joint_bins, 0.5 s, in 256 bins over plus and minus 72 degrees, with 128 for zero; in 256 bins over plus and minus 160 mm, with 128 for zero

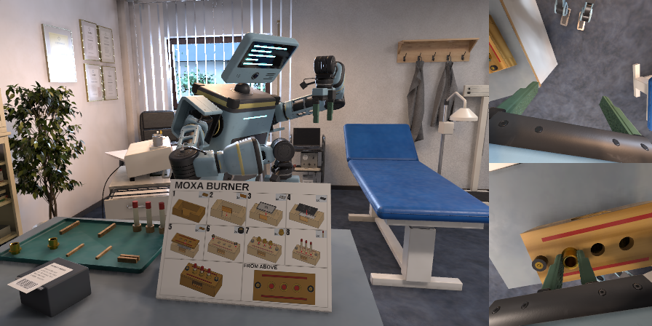R joints 77 53 -59 103 -106 100 102, 475 -319 101, 0 -1 -100, -86 -51 0, 24. L joints 121 18 -69 91 105 -114 79, 428 61 374, 0 0 -100, 0 100 0, 110. Torso joints 477. Base. Camera 1073 -1267 512, -61 77 -21, 79 62 -1

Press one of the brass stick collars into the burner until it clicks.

126 128 127 127 126 126 127 38 128 128 128 127 128 128 128 255 127 128 128 128
